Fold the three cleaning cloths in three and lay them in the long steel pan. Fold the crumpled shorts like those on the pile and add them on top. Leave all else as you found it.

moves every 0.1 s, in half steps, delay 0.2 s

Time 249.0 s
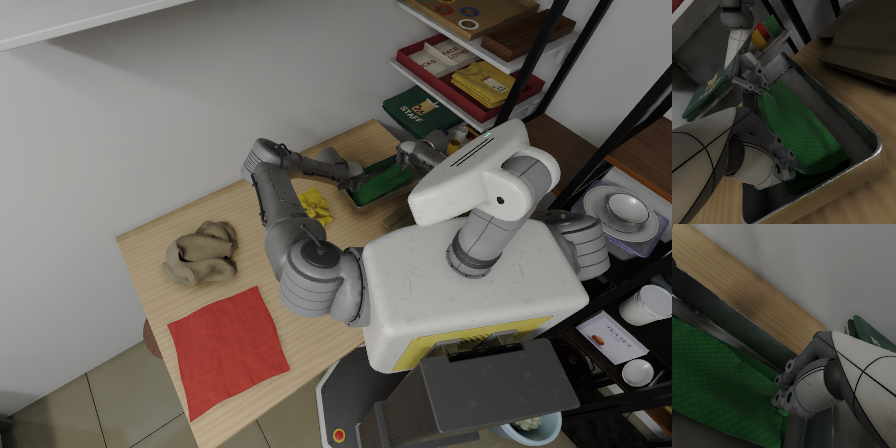C556 R571764500500600500448500586000t517543635i526553635m506552636r489551631e624699401 L521764470497600504417500445000t518453635i528444636m506445636r489448631e460658399

Rt502519493 Lt502484494
Rt502519493 Lt502484494
Rt502516494i497492497m500496498r500502500 Lt501487495i495511496m500504498r500499500
Rt500505497i499504501m501505499r500509501 Lt500498498i497501499m500497499r500492501
Rt499493499i499512501m501514500r500513501 Lt498511499i498490500m500489499r500487500
Rt498488499i500515500m500512499r500517501 Lt497516500i499488499m500490500r500484500
Rt498487500i499510498m500514500r500511499 Lt497516500i499487499m500487501
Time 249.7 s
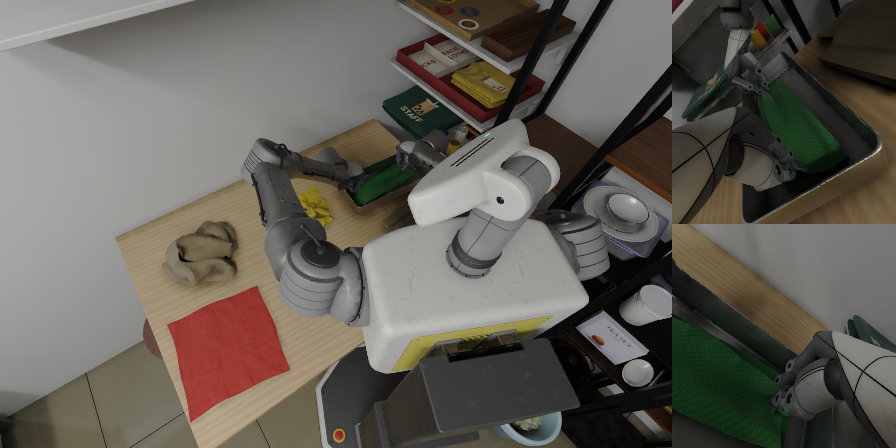C556 R571764500500600500448500586000t517543634i526555636m506555635r489557632e624698401 L521764470497600504417500445000t518453634i526441637m506444635r489444632e460658399

Rt499493500i500508499m500511500 Lt499508500i499493499m500493500
Rm500510501 Li499498500m500496500r500498500
Ri500502500 Li500501500
Lm500501500
Rt500504500i500499500m500501500r500497500
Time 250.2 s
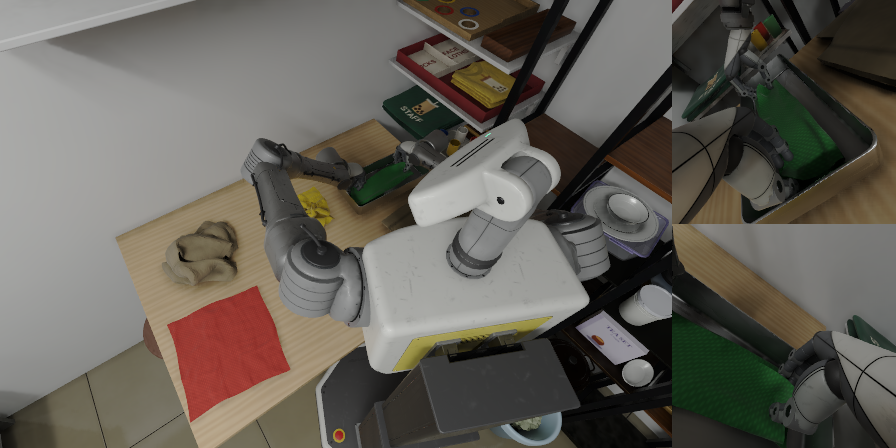C556 R571764500500600500448500586024t515531634i525570635m507573635r489570631e624699401 L521764469497600504417500445024t515469634i525429636m507430635r489430632e460658399

Rt501509498i499496499m500497499r500496500
Rt501514497i499493499m500495499 Lt500499500
Rt501512496i499493498
Rt500506498i500496499r500499500
Rt498488503i501506501m500500501r500504500
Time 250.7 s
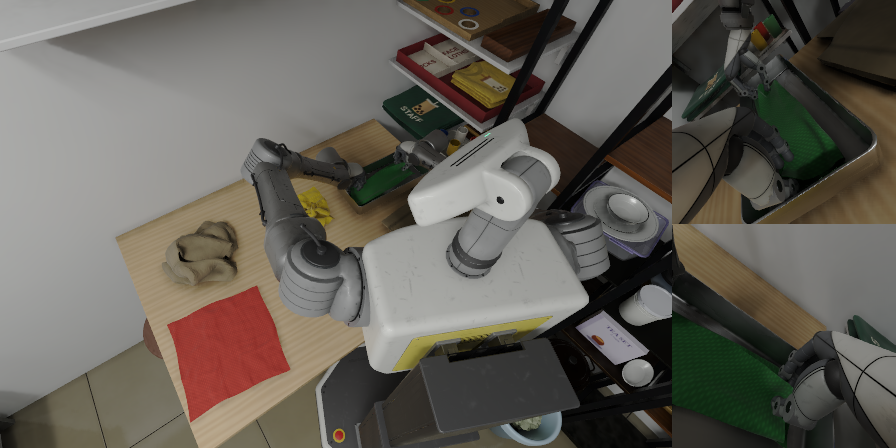C556 R571764500500600500448500586010t517542632i524565634m506570634r489566631e624698401 L521764470497600504417499445022t515469634i525430636m506431635r488430632e460658399

R499496498 L501496494
R495492504i501506502 L497490500
R490488510 L495482504
R489478513 L495472504
R490468510 L496464501
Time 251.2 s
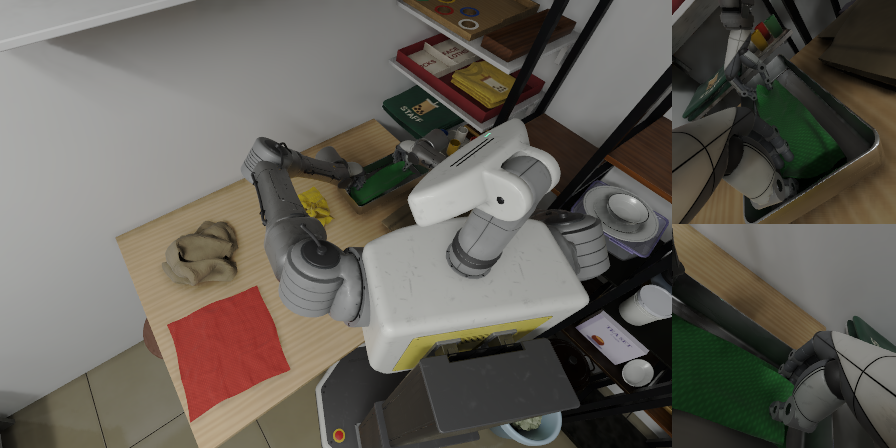C556 R571763500500600500448500586020t516533634i525569635m506570635r489570631e623698401 L520763470497600504417500445022t516468634i525430636m506431635r488430632e460658399

R495458506 L496458495
R497452502e509480516 L497454492t500501500e490468503
R500452497e512480513 L498454491e490466503
R501454494 L501454492e491470502
R502454493 L503454490e490472500
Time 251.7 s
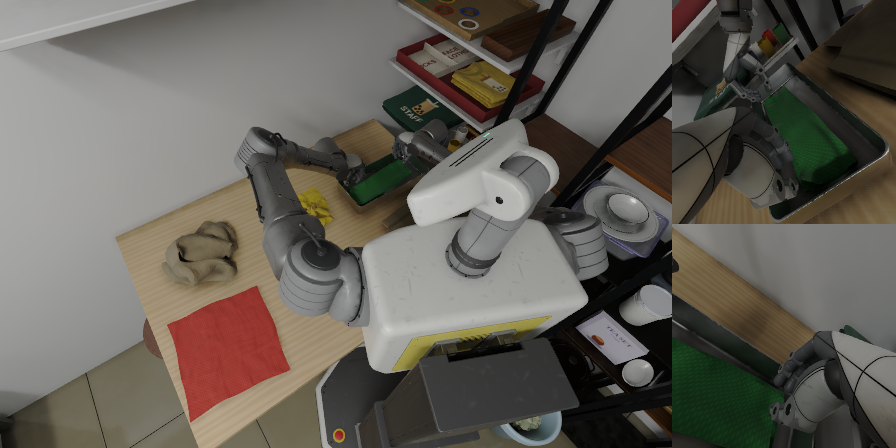C556 R569754504500600500448500586022t515532634i525570636m506569635r489570631e623695404 L519753471497600504417500445022t515468634i525430636m506431635r488430632e457651400

R504456492 L503456488e489474498
R504454489 L504456485e488472497
R506454488 L505458484e492472499
R508458484 L507460482
R510462483 L507464485
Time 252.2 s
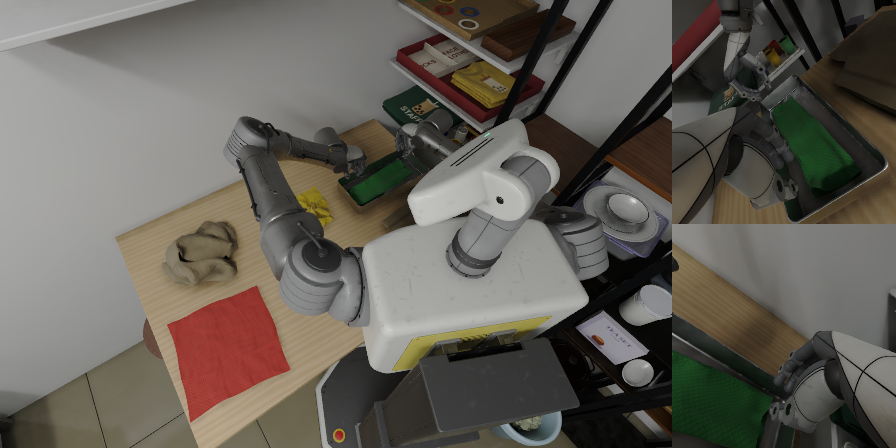C556 R570743502500600500448500586022t515532634i525570636m506569635r489570631e629692405 L519742470497600504417500444023t515469634i525430636m506431635r488430632e453643399

R508470484 L505472486
R505478486 L506480488
L501488492
hold
hold
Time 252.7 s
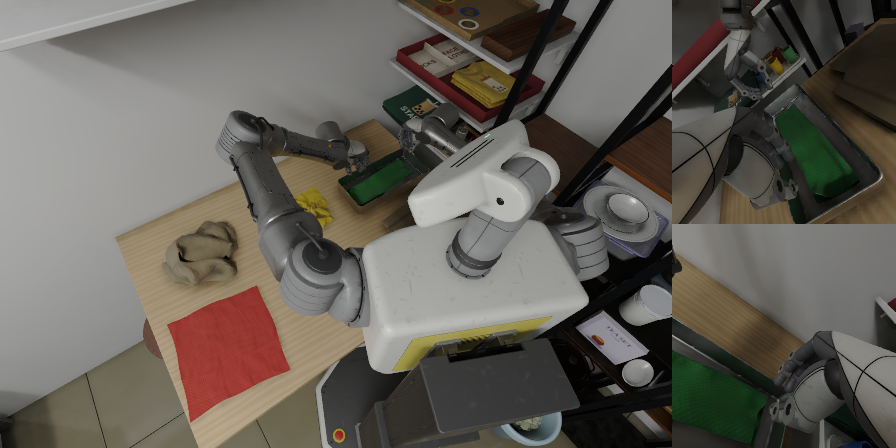C556 R572735499500600500448500586022t515532634i525570636m506569635r489570631e634691404 L521735468497600504417500444023t515469634i525430636m506431635r488430632e450638398

hold
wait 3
L500500497
hold
hold
hold
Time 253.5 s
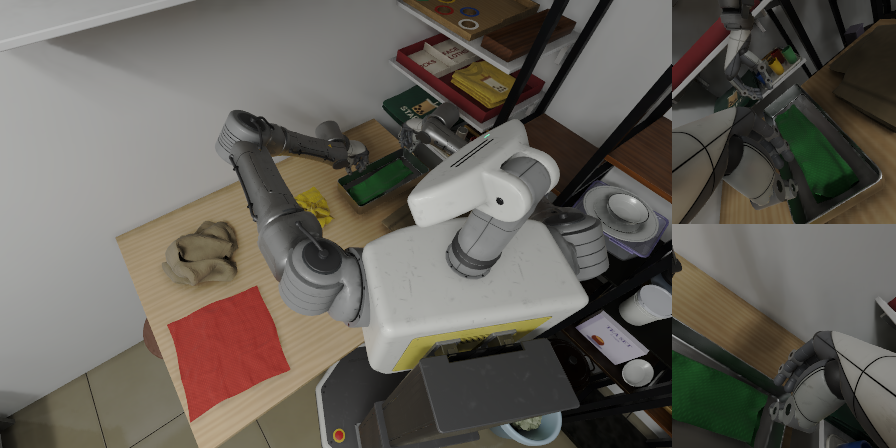C556 R572735499500600500448500586022t515532634i525570636m506569635r489570631e635691404 L521735468497600504417500445023t515469634i525430636m506431635r488430632e450637398

R494490489500498500500t500498500i500502500m500502500r500502500 L495490486499494498500t500502500i500498500m500497500r500497500
R489482481500496500500t499496500i500504500m500504500r500504500 L488482477499488498500t499504500i500496500m500496500r500496500
R480472473500494500500 L480476465498482497500i500497500r500496500
R472466466500494500500 L473472460498478497500t500502500m500498500
R469464461500492500500 L471468457498474497500
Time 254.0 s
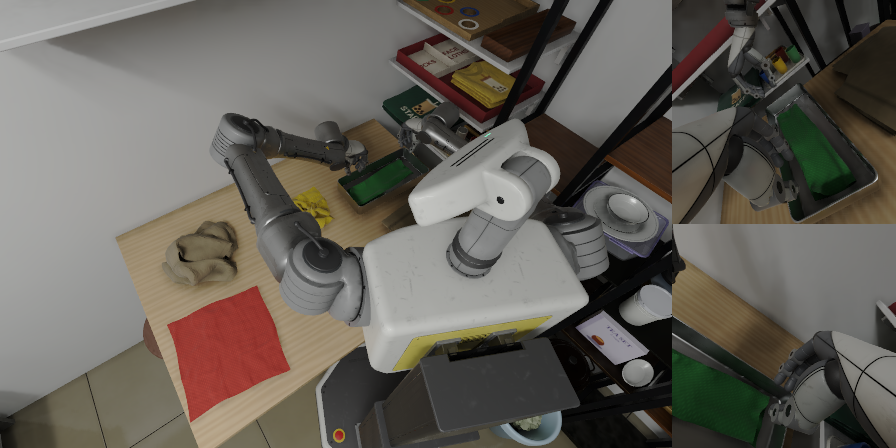C556 R571734497500600500447500585025t515530634i525571636m507571635r489572631e635691404 L520733466497600503419500441027t515471634i525428636m507428635r488428632e446638396

R468466459500490500500 L470468455496472495500
R466470458500490500500 L470472453498472497500
R468476457498490501500 L470476453498472497500
R468484457498490501500 L473484453499472498500
R466492458498490501500 L473490453497472500500
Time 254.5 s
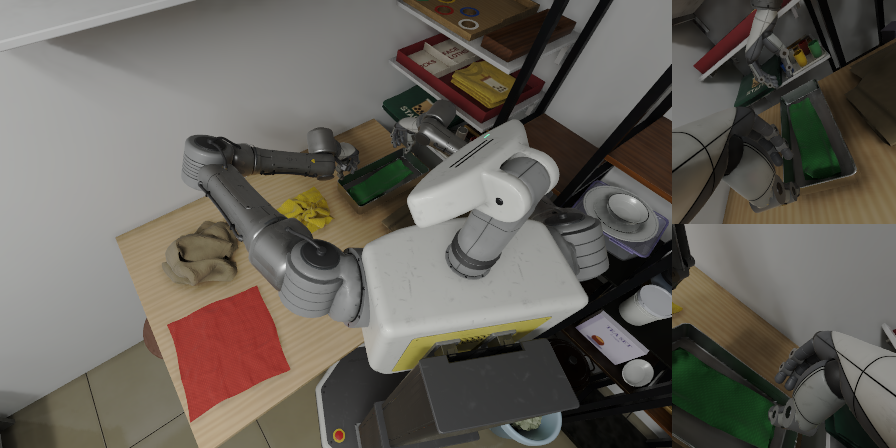C556 R562725487500600501440500580030t515528634i525574636m507573635r489574631e637691403 L512725454500600501437501423030t515472634i525427636m507426635r488426632e431643385

R464496457500490500500 L473496453498472501500
R465498456500490500500 L474496455500472500500
R465498456500488500500 L474496455500472500500
R465498456498488501500 L474496455500472500500e481510474
R464498457498488501500 L476498453498472501500
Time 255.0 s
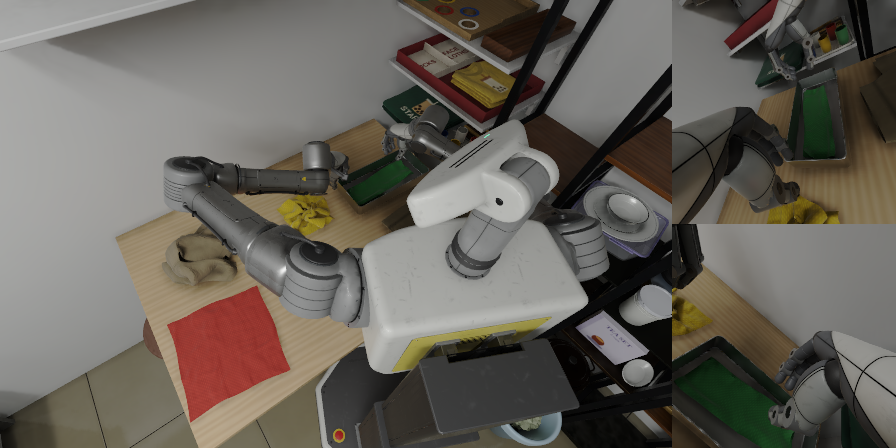C556 R553724476500600500433500575030t515528634i525574636m507573635r489574631e636693402 L504723443501600501459501409030t515472634i525427636m507426635r488426632e421649375

R465498456500488500500 L477498455498472501500
R465498456500488500500 L477498455500472500500
R464498457500488500500 L477498455500472500500
R464500457500488500500 L480498455498474501500
R469500461500488500500 L482498461498476501500
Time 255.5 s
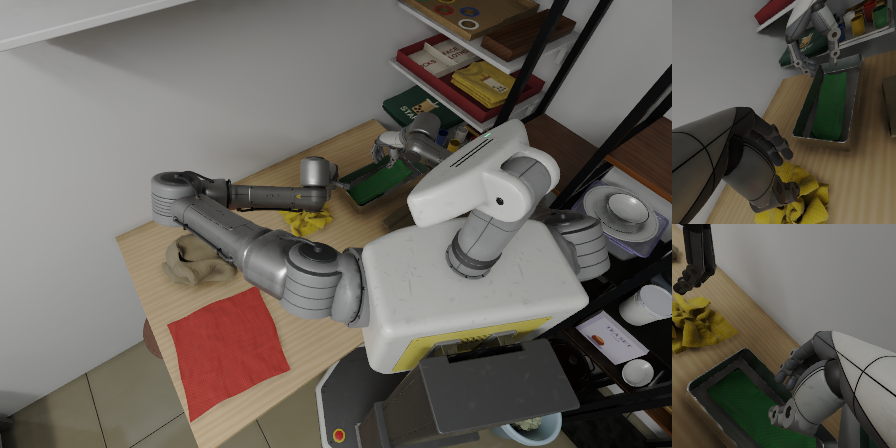C556 R544724465500600500426500567030t515528634i525574636m507573635r489574631e634695401 L497723431501600501484501401030t515472634i525427636m507426635r488426632e415652367

R477498469498490501500 L486498471498480501500
R483498477498494501500 L491500477500484500500
R491498487500496500500 L497500485
R497498492500498500500
L502498499
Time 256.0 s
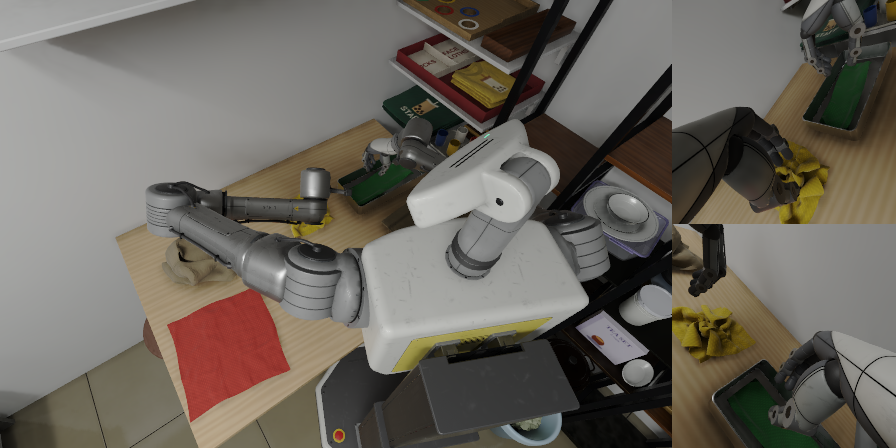C556 R537724458500600500421500561030t515528634i525574636m507573635r489574631e631697400 L493723423501600501502500400030t515472634i525427636m507426635r488426632e413655362

hold
hold
hold
R503498500 L503498500
R504498499
hold
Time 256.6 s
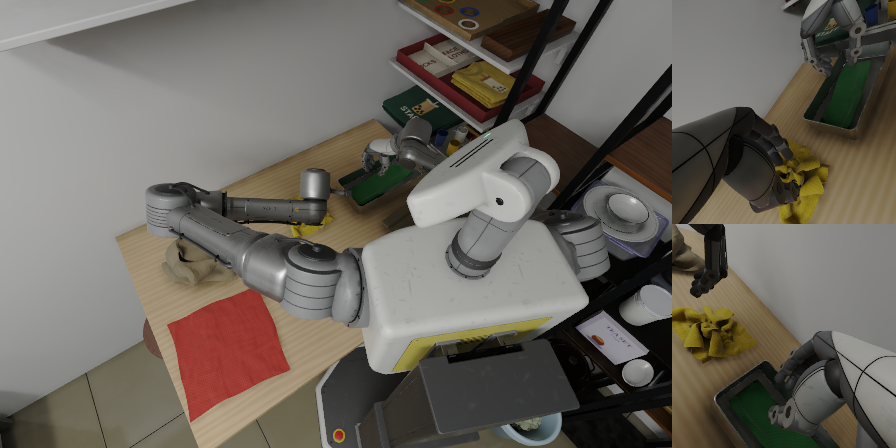C556 R536724457500600500420500560030t515528634i525574636m507573635r489574631e631697400 L493723423501600500502500400030t515472634i525427636m507426635r488426632e413655362

hold
hold
L496502495500504503500t500503500i500497500m500497500r500497500
L490508493499510506500
L481512491499516506500
L477516489500522507500e483484480
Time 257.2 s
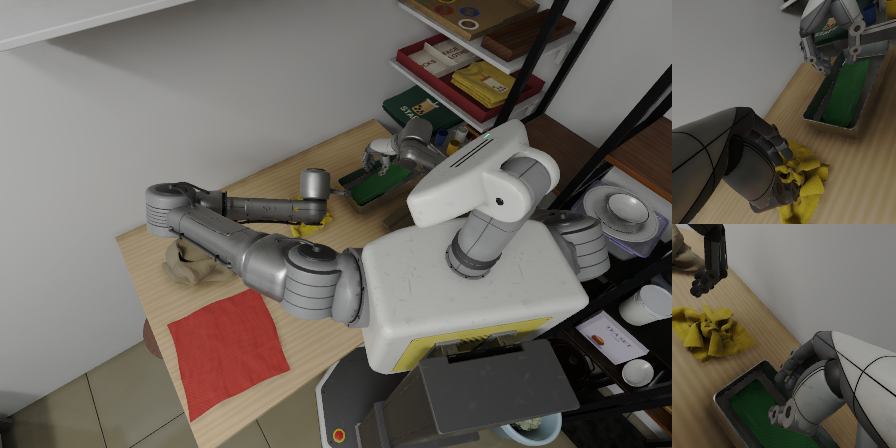C556 R537724457500600500420500560030t515528634i525574636m507573635r489574631e631697400 L493723423500600500501500400031t515473634i525426636m507426635r488425632e413655362

L474520489500526507500e485484479
L473522490502526506500e484488475
R502498499 L472526489502526506500e483488473
L472526489503528508500e487494475
L474528489502528509500e490498480
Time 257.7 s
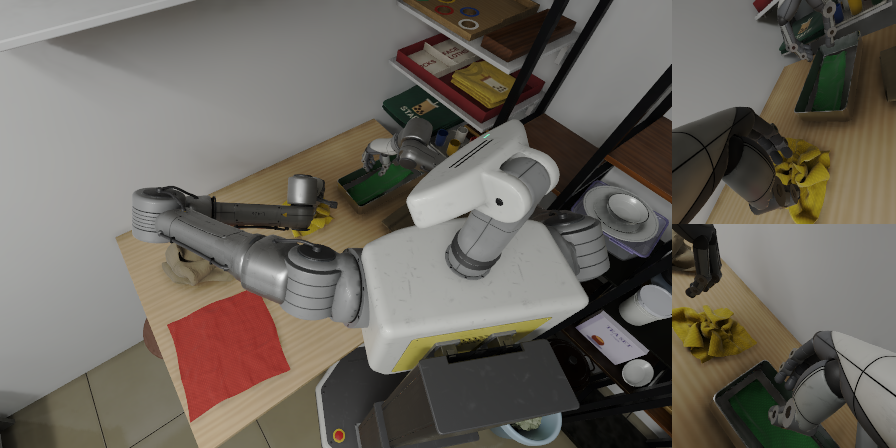C556 R537724457500600500420500560030t515528634i525574636m507573635r489574631e631697400 L486729421494600501479500402036t514475634i525424636m507423635r488423632e409652356

L476528491502526506500e491496482
L477528489502526506500
L477528489503526508500
L478530491503526508500
L480532493504526505500
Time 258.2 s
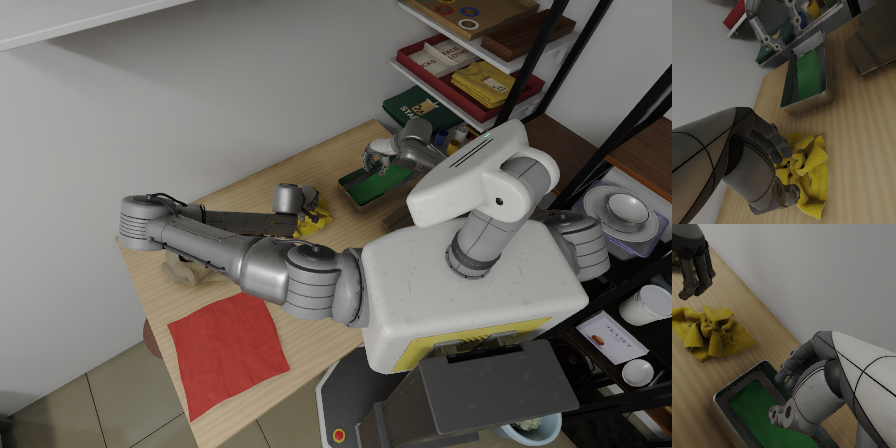C556 R537724457500600500420500560030t515528634i525574636m507573635r489574631e631697400 L479736419488599506456500410036t514475634i525424636m507423635r488423632e405650350

L481532491504528505500
L480534490504528505500
L480534493504526505500
L482536493504526505500
L485534493505526504500
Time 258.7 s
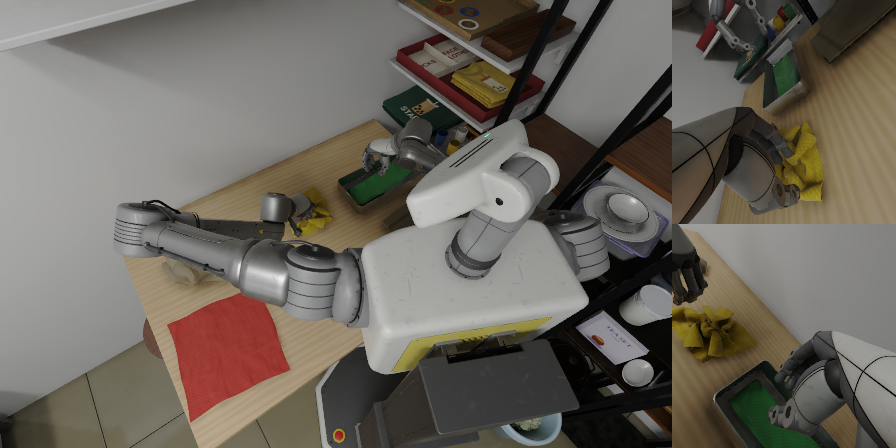C556 R537724457500600500420500560030t515528634i525574636m507573635r489574631e631697400 L473745418485598512435499424036t514475634i525424636m507423635r488423632e404651346

L485532493505524504500
L489526496504518502500
L494520495502514503500
hold
L502500499
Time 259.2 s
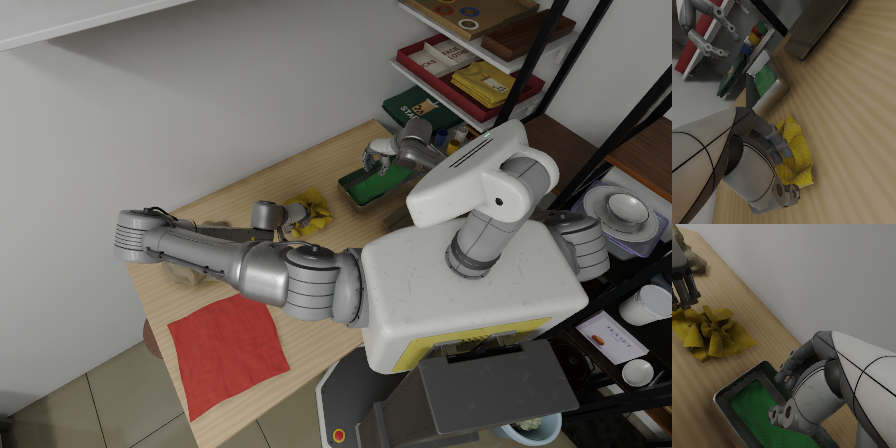C556 R537724457500600500420500560030t515528634i525574636m507573635r489574631e631697400 L469753417485597519422500437036t514475634i525424636m507423635r488423632e404654344

L502498499500500500500
L502498499
hold
L501504502
L499512506
L499522508502500499500
L499528508
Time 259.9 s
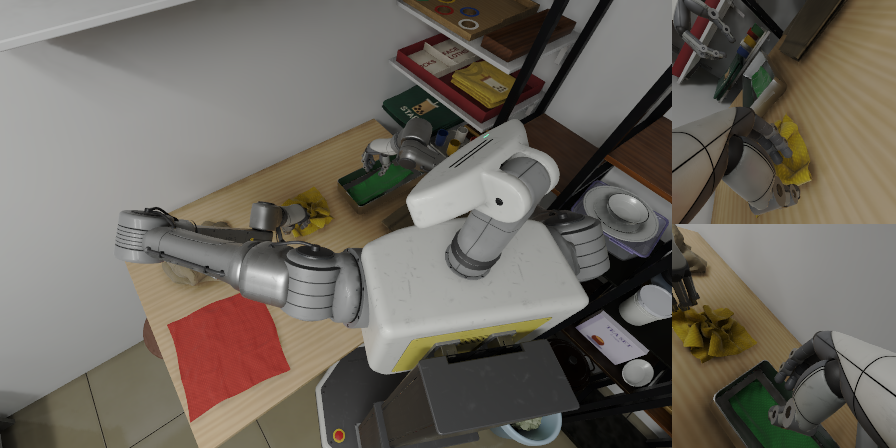C556 R537724457500600500420500560030t515528634i525574636m507573635r489574631e631697400 L468755417485597519420499440036t514475634i525424636m507423635r488423632e404655344

L498532507
L499530506
L501526502
L501520502
L502510499
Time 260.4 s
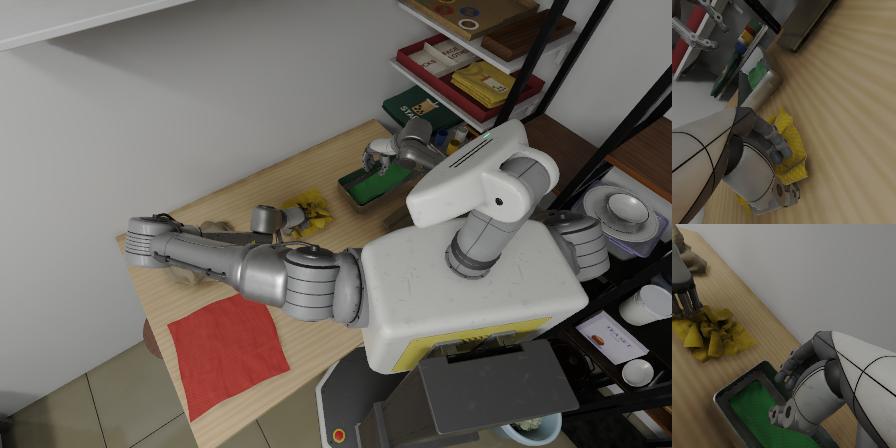C556 R537724457500600500420500560030t515528634i525574636m507573635r489574631e631697400 L467763419485597520420500440036t514475634i525424636m507423635r488423632e406661345

hold
hold
hold
Lt501497500i500504500m500503500r500504500
Lt501495500i500506500m500505500r500506500
Li500506500m500505500r500506500
